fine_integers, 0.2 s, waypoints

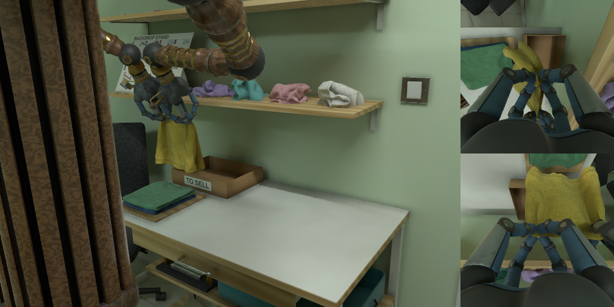R 642 331 330, 47 0 -88, 62 71 33, 11, tips 0 -15 175, 13 -2 173, 1 15 175, -13 1 174. L 642 471 328, 46 0 -89, 63 71 32, 12, tips 0 17 176, 11 -3 173, -2 -15 174, -15 4 175. Base. Camera -436 -726 617, 75 59 -28, 61 -79 -4
64204,33131,32975,10233,24705,2528,1115,0,-1544,17480,1253,-249,17304,61,1531,17460,-1258,145,17362,64236,47059,32763,10300,24823,2449,1182,0,1679,17590,1078,-339,17280,-212,-1464,17441,-1465,373,17495,0,0,0

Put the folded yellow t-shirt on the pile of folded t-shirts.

64550,33023,32779,10154,24491,2667,0,0,-37,16486,-882,8,15894,-16,-866,15856,828,-3,15877,64584,46948,32613,10221,24609,2589,0,0,6,16550,-947,-10,15821,35,1000,15816,1001,-4,15804,-1,-1,3
